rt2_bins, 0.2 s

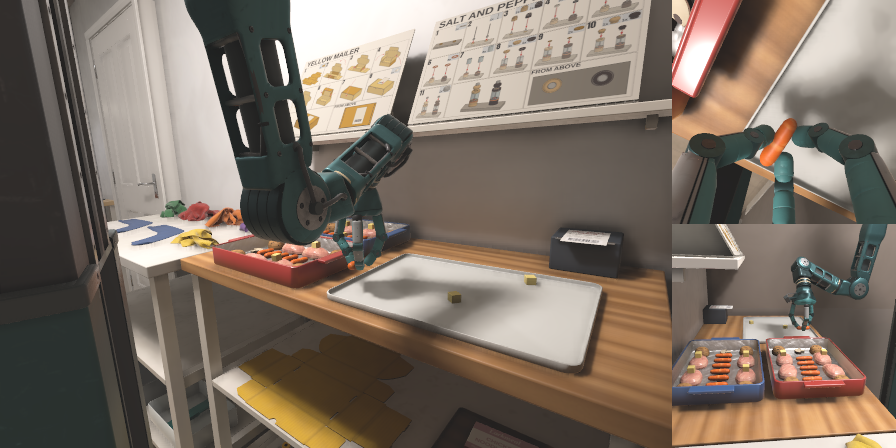R 327 181 64, 0 0 -100, 43 -90 0, 19, tips 0 -19 152, 15 9 152, -15 9 152. Base. Camera -15 -389 270, 45 87 -19, 88 -46 -5

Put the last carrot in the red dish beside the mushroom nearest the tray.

0 125 159 142 125 126 123 247 128 128 128 129 128 127 128 128 128 128 128 128
